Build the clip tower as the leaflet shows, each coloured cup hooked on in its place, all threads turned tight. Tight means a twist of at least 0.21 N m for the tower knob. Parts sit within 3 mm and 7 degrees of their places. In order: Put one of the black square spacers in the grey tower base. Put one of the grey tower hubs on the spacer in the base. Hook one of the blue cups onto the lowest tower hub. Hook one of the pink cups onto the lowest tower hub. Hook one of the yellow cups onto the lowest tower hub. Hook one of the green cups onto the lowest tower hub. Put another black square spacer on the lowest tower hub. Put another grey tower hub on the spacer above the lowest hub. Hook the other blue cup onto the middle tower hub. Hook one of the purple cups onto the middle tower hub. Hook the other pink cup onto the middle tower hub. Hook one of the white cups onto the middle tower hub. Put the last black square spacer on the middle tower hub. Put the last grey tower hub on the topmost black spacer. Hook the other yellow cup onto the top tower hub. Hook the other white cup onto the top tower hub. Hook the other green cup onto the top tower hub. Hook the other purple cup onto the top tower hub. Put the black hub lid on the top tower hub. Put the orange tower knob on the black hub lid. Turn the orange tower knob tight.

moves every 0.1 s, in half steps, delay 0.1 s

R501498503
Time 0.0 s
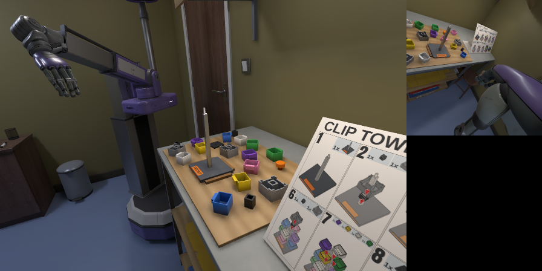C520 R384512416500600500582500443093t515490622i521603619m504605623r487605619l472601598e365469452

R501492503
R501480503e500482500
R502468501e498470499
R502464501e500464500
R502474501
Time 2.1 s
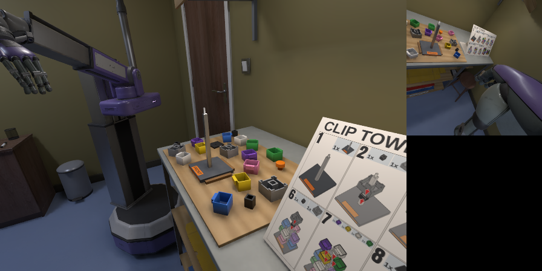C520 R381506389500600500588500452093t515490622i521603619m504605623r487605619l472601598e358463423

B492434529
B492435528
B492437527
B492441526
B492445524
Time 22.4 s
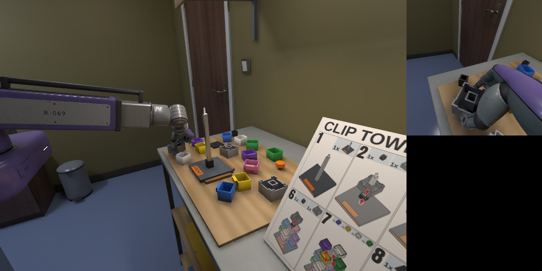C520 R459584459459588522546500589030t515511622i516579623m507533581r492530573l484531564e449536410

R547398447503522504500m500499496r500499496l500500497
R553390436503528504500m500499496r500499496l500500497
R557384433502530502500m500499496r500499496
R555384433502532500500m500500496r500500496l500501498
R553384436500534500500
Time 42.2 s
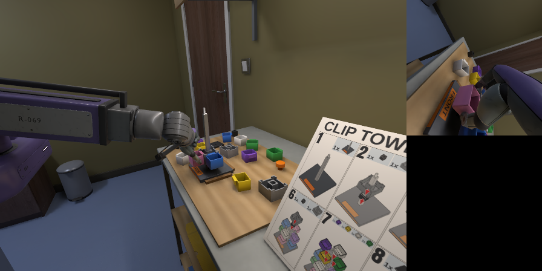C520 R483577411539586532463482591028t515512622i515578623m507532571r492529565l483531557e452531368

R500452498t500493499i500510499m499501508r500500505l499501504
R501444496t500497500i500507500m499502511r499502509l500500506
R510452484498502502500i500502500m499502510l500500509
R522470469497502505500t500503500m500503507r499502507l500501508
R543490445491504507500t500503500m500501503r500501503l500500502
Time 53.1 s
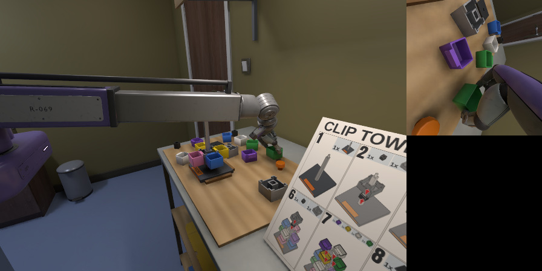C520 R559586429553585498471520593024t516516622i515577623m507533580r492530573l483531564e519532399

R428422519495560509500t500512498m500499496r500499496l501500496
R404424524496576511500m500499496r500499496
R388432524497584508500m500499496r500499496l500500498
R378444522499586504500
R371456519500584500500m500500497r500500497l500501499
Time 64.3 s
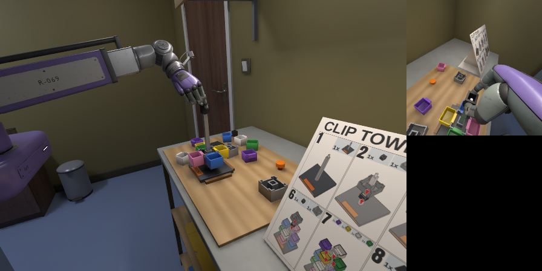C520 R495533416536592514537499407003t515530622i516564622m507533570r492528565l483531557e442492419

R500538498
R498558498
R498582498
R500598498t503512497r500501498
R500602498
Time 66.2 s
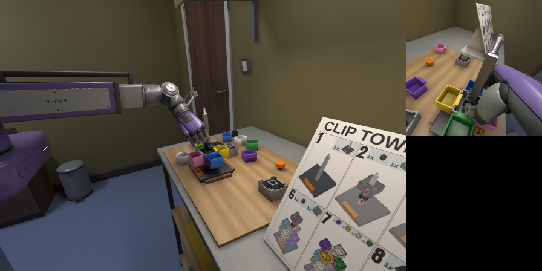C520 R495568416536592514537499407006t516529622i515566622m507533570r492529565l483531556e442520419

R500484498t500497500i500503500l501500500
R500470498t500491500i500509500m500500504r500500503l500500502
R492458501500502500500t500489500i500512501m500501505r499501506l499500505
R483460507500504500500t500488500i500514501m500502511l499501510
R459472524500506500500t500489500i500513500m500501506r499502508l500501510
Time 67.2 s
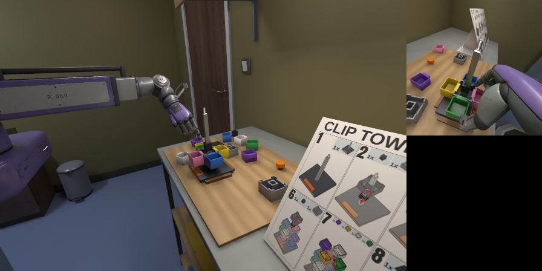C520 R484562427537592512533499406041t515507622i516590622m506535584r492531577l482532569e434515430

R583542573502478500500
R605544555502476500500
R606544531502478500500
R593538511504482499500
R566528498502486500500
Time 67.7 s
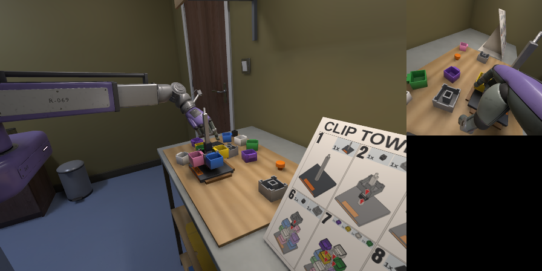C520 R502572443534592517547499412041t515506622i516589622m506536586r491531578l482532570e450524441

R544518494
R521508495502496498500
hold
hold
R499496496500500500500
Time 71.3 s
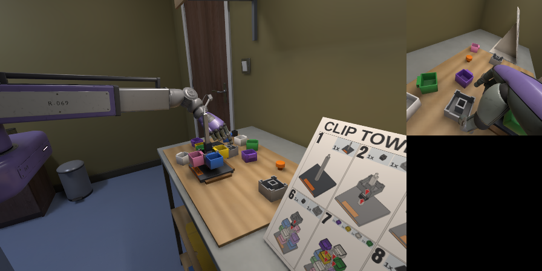C520 R513576443534592520552500415041t515506622i516589622m506536586r491531578l482532570e459528440

R518554510502498500500
R511550506
R504534501i499491501
R500516498500500500500t499504500i499487501
Rt500507500i500490501
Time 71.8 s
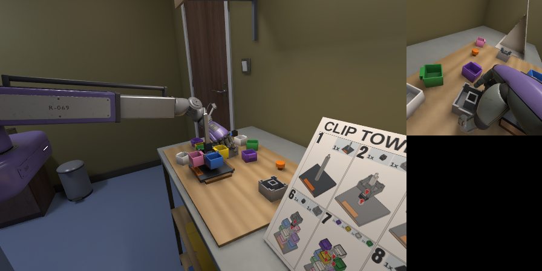C520 R516587446533592521553500415039t515506622i515584623m506536586r491531578l482532570e462537442

Rt500510500i500497500
Rt500501500i500501500
Rt500504500i501493500m500499498r500499497l501500498
Rt500509499i501486500m500498496r500499496l501499496
Rt500512498i501485499m500498496r500499496l502499496
Rt501515498i501485499m500498496r500499496l502500496
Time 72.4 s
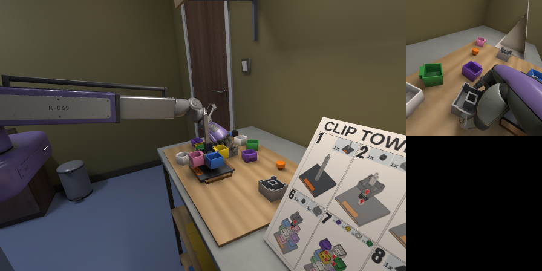C520 R516588446533592521553500415033t515510622i515579623m506535585r491531576l482532568e462538442

Rm500498496r500499496l502500496
R498498498m500499496r500499496l501499496
Rm500499496r500499496l500499496
Rm500499496r500499496l500499496
Rm500499496r500499496
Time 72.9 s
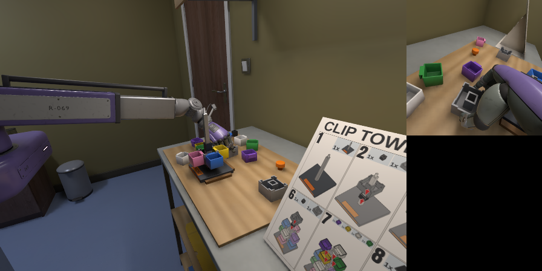C520 R516588446533592521553500415030t516511622i515579623m506533578r492529571l484531561e462538442

Rm500499496r500499496l501500498
Rm501499496r500500496l500501498
R500490498
R500474498m500500497r500500497
R497446494500490500500
R496414486498472502500m500501498r500501497
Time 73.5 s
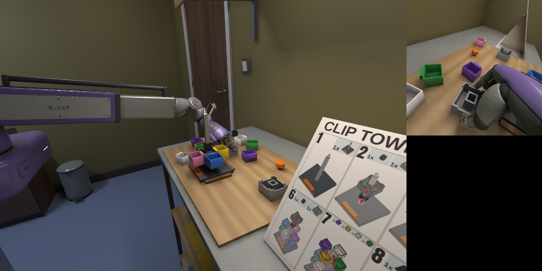C520 R516586446533592521553500415029t516511622i515579623m507532572r492528565l483531556e462536442

R492386475498450502500
R491364467498430502500
R486358460498418500500
R483356454500410500500
R478356447500406500500
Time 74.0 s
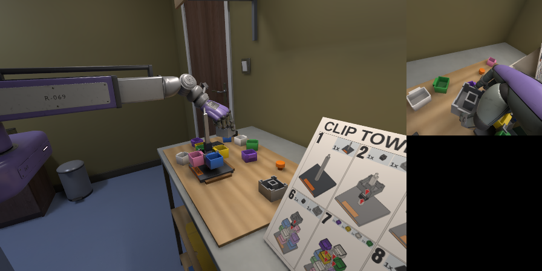C520 R514560441520593531584500445030t516511623i515579623m507532570r492529564l483531556e458513425

R473360441502406498500
R464374436504408497500
R453390430504412499500
R447418429504426501500
R444450431504442501500
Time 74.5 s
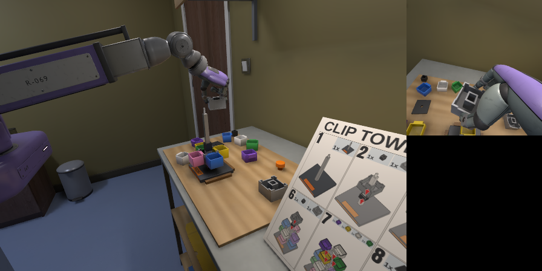C520 R506529427494593537599500517030t516511623i515579623m507532570r492529564l483531556e458488394

R451484442504462501500
R463506457502480502500
R478514475
R490508487
hold
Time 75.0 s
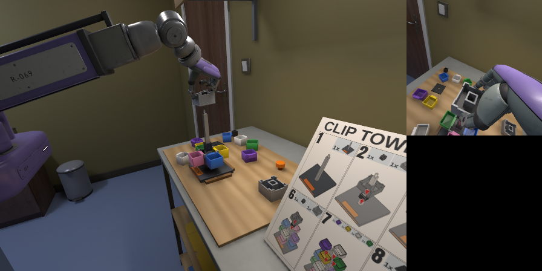C520 R496524416484592535590499544030t516511623i515579623m507532570r492529564l483531556e456485378

hold
hold
R500504500499502504500
R502510500499506504500
R502516500499508504500
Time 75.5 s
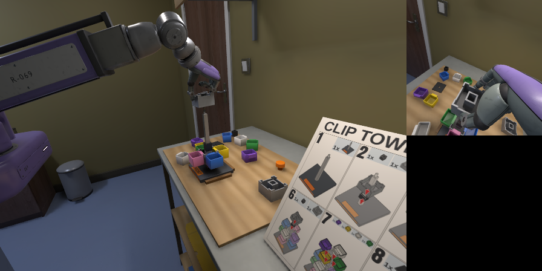C520 R495525415482592535590501544030t516511623i515579623m507532570r492529564l483531556e456485378

R502518498
R500520498500504500500
R500522498
R498522498
R498522498
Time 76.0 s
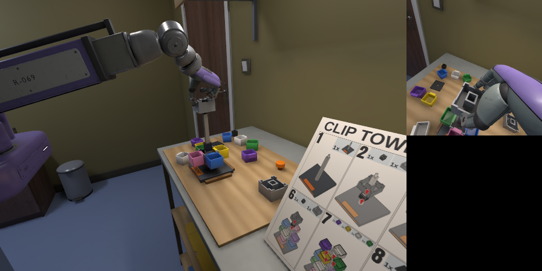C520 R496530415483592535592502540030t516511623i515579623m507532570r492529564l483531556e456489379

R500524498
R500530498
R498550498
R498568498
R498586498
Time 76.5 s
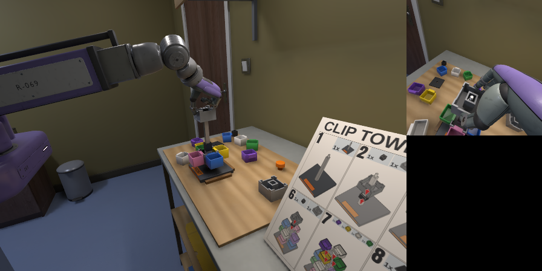C520 R496539415483592535592502540030t516511622i515579623m507532570r492529564l483531556e456495379

R498590498
R498578498500494500500
R500558498500490500500
R500536498500490500500
R498518500500494500500
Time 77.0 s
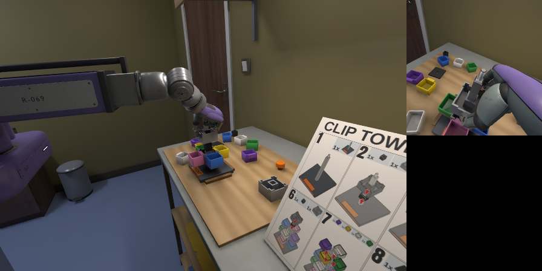C520 R496557415481592535590502544030t516511622i515579623m507532570r492529564l483531556e457511378

R498506498500496500500
Rt499513498
hold
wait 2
Rt500511498i501487499
R498498498t500505500i501494500r500500499
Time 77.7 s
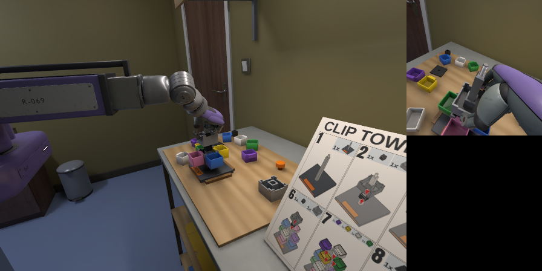C520 R496559415481592535589502546030t515512622i515580623m507532570r492529564l483531556e458513378

Rt500499500i500500501r500500499l500500499
Ri500501500r499500500l499500500
Rt500499500r499500500l500500501
R500496500t500499500r500500501l500500501
R500484500t500497500i500501500r501500500l501500500
R500470498t500494499i500506499m500500504r500500503l501500502
R502458498498498500500i500507499m499502509r500501505l501499506
R512454496498494498500t500503500i500501500m499502509r499501505l500500510
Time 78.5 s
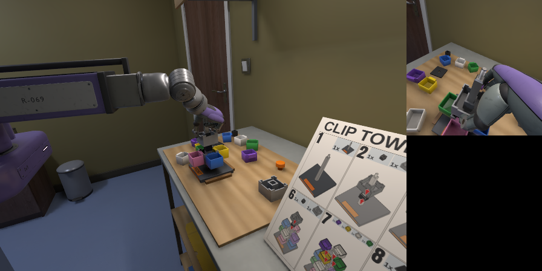C520 R496556415480592534589502546036t515507622i515584623m507532571r492529565l483531556e458511378

R536460499493480497500m499503509l500500505
R561470501489466494500m500502508r500500506l499502508
R575484517484456490500t500502500m500501503r500500505
R574496536482452486500m500501503r500500505l500501506
R563510570481448481500m500501502r500501503l500501502
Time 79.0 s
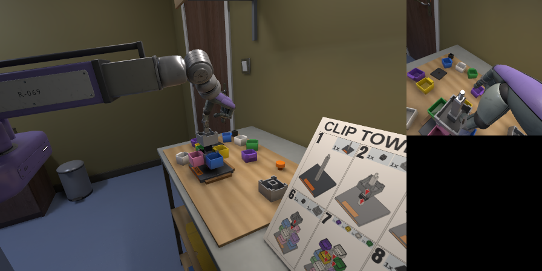C520 R504549415478594526581502559036t515509622i515585623m506535583r492530574l482531566e472503380

R549522598480448477500l501501502
R531536619482450472500m500500502
R518544625484456470500
R507550628487458468500m500500501
R500552627489462469500
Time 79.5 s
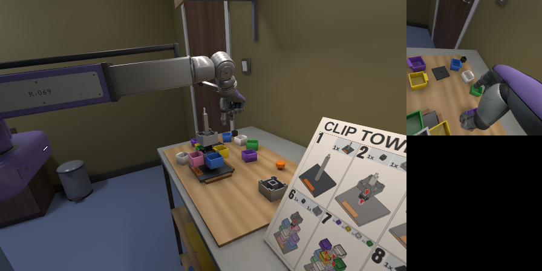C520 R517555438492600501547503588036t515510622i515585623m506536586r492531578l482533570e488505403

R498554626491464469500
R496556626493464469500
R495554620498466470500
R495554616500468472500
R494546600500472474500
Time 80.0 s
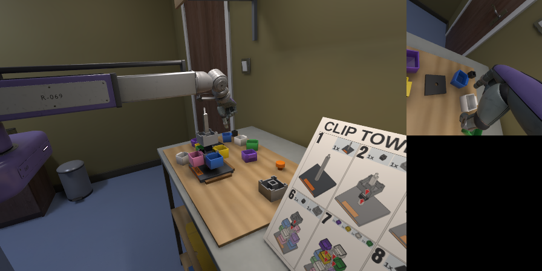C520 R519568468518598495518502598036t515510622i515585623m506536587r492531578l482533570e486516431

R495538579501476478500
R496524555502484484500
R497514533503490492500
R496504515
R499500504
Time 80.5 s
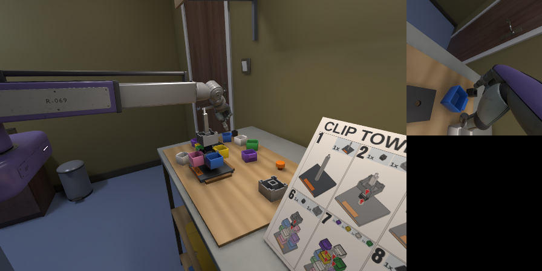C520 R519577487534594499500501600036t515510622i515585623m506536587r492531578l482533570e484525446

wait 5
R499496496
hold
hold
hold
R497506496
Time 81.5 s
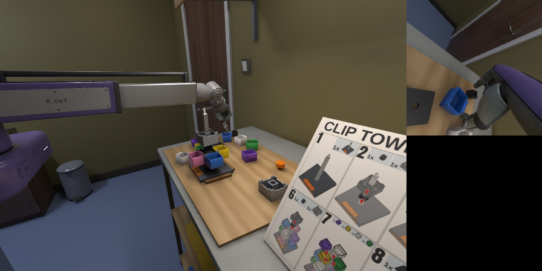C520 R519577488534594500500500600036t515510622i515585623m506536587r492531578l482533570e484526446

R497520496500498498500
R499538496
R500548498
R500542498502500500500
R498526498t500501500i500498500
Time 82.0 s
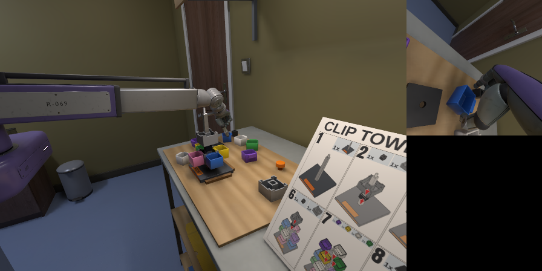C520 R519584487534594500499501600036t515510622i515585623m506536587r492531578l482533570e484531446

R497512496t500505500i500495500
R497504496500502500500t500508500i500492500
Rt500510500
Rt500508500i500494500
R500496498t500497499i500497500
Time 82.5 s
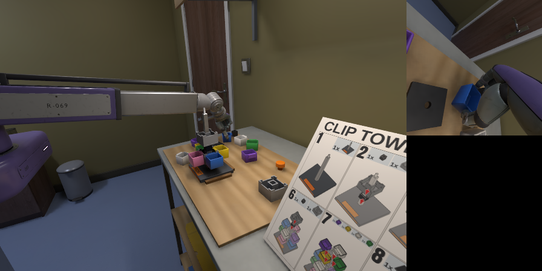C520 R519588487535594500500500600026t515516622i515579623m506536587r492531578l482533570e484535446

Rt501501499i501491500m500499498r500500498l500499499
Rt501507498i501487499m500498496r500499496l501499496
R500488498t501511498m500498496
R498474498t501515498i501488499m500498496r500499496l502500496
R492456487500506500500m500498496r500499496l502500496
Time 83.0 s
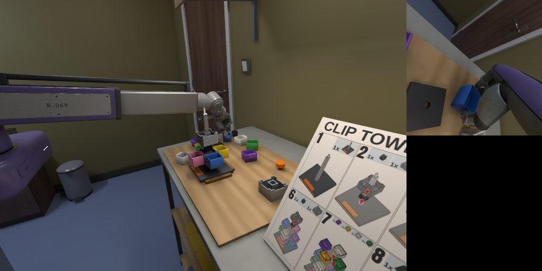C520 R519587488535594500500500600025t515515622i515575623m506534583r492530575l483532567e484535446

R482444470500516500500m500499496r500499496
R466434444500532500500t500513498i501487499m500499496r500499496l501499496
R450428418500548500500m500499496r500499496l500499496
R439426398500558500500m500499496r500499496l500499496
R433426388500564500500i501487498m500499496r500499496l500500497
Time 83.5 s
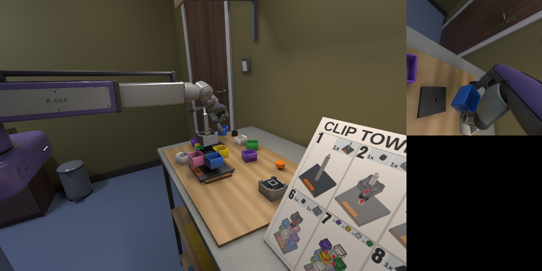C520 R513575478534594494518500598024t515516622i516576623m507532577r492529570l484531561e474524440

R433428384500568500500t501512498m500499496r500500496
R432428383500570500500
R434430382498568500500m500500497r500500497l500500499
R436434382498568500500
R446448393498560498500
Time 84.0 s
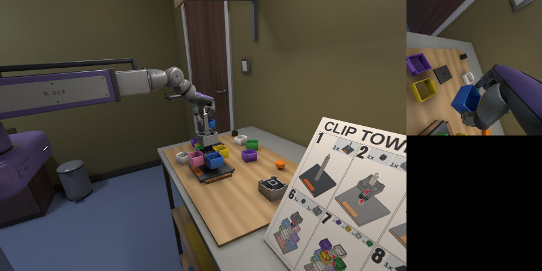C520 R497558451526594478566499575023t515515622i515575623m507531572r492528566l483531557e448509425

R458464405498550498500m500501499r499501498
R475484425498536500500
R490502447498520500500
R501510467498508500500
R502508484
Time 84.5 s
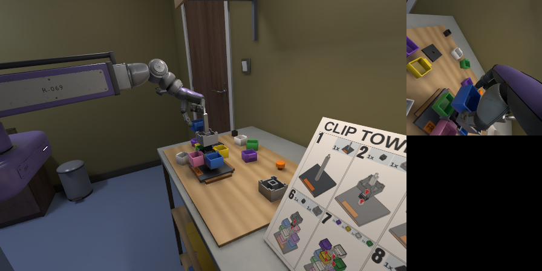C520 R488551431517594471589499546024t515515622i515575623m507532570r492529564l483531556e436504416

hold
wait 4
R500500500
hold
hold
hold
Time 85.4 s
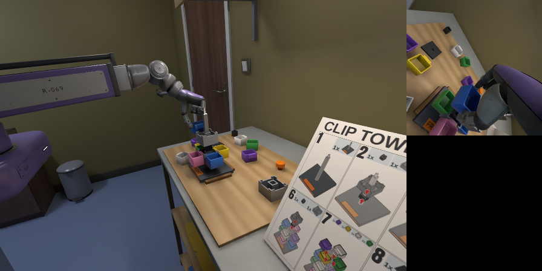C520 R488552429516594470589499545024t515515622i515575623m507532570r492529564l483531556e436505415

R501502496500502500500
R503504492
R506510489500502502500
R506512489
R505516491
R501516496
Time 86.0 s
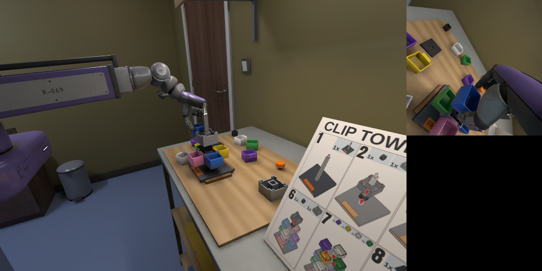C520 R489555428515594469590500544024t515515622i515575623m507532570r492529564l483531556e437506414

R500516498
R500514498
R500512498
R500508498
hold
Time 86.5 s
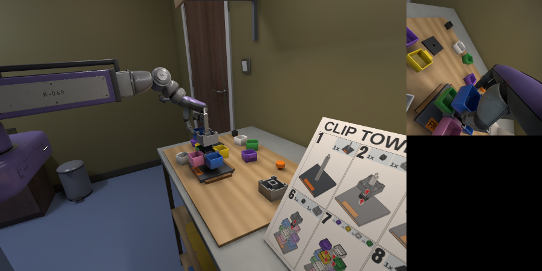C520 R490559428515594469590500544024t515515622i515575623m507532570r492529564l483531556e437509414

hold
hold
Rt501506499i500494500r500500499
R500496498t499500500i501500500r500500501
Rt500499500i500501500r499500500
Rr500500499
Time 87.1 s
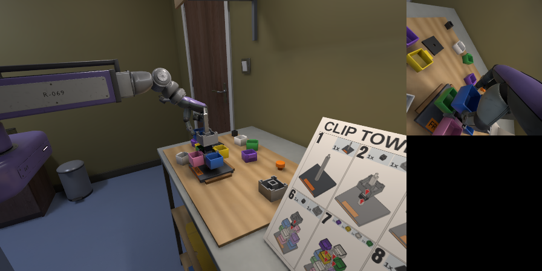C520 R490559428515594469590500544025t515514622i516577623m507532570r492529565l483531557e437510414

Rt500499500r500500499
R500496498i500501500
R500484498t500495500i500505500m500500501r500500501l500500501
R500472498t500494500i500508500m500501508r500501505l500500502
R498460500t500496500m500501511r500501506l500500508
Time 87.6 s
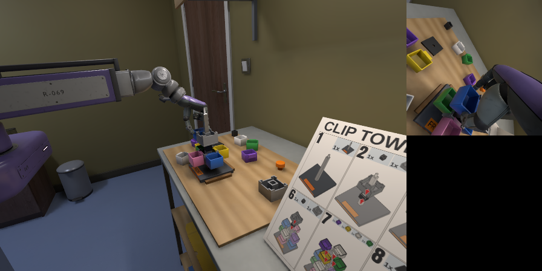C520 R490558428515594469590500544029t515512622i515579623m507532570r492529565l483531557e437509414

R497458507503502504500t500499500m500502511l500500508
R496472527509502505500t500501500i500501500m500503508r499501504l500501507
R495496549516502510500t500503500i500498500m500503506r499502507l500502508
R495522578524500513500t500506500i500494500
R496542598531500516500t500509500i500492500
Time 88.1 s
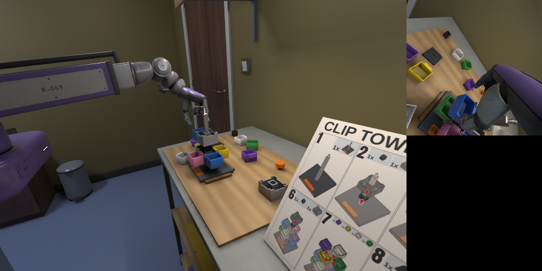C520 R489552435511596476590501543035t515510622i515584623m507536585r491531576l482531568e439503417

R497558607535500519500t500510500i500490500r500500501
R498568609537502521500i500489500
R499570607539502521500t500505500i500489500
R499570601537500519500t500504500i500490500
R499562587533500517500t500505500i500496500
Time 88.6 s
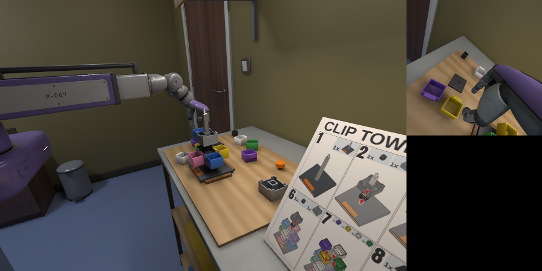C520 R488567462495600504590503543016t515521622i515568623m507536586r491532579l482532570e446513428

R498552571528500514500t500507500i500497500
R499536551522500511500t500505500
R500522530513500506500t500505500
R500508514507500503500t500503499i500497500
R498502502t501508498i501492499m500499498r500499497l501500498
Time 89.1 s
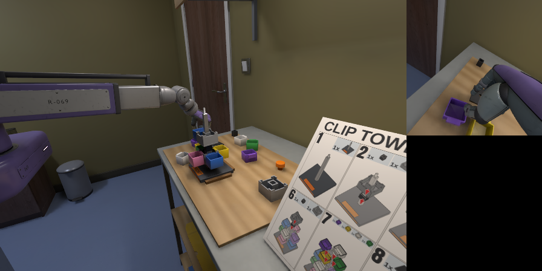C520 R487577476485597521590504544007t515529622i515564622m507536586r491532579l482532570e451524435

Rt500501500i500499500m499500500r500500499l500500501
Rt500501500i500503500
hold
Rm500500501
hold
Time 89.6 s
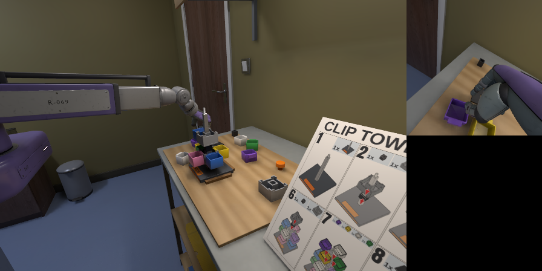C520 R487577477485597521590504544003t515532622i516563622m506536586r491532578l482532570e451525435

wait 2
R497506505
R494518511
R492538515
R492550513502498500500
R495546507
